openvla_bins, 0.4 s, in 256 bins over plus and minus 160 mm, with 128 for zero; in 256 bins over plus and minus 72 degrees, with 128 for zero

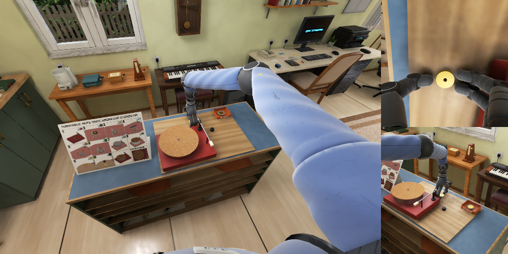R 3 -39 1167, 1 70 72, 32 68 -66, 44, tips 0 -34 158, 15 32 160, -15 32 160. Base. Head -7 46. Camera 1685, 0 -69 -72

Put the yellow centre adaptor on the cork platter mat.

128 128 128 128 128 128 52 128 134 128 128 123 128 128 123 127 128 128 128 128 128
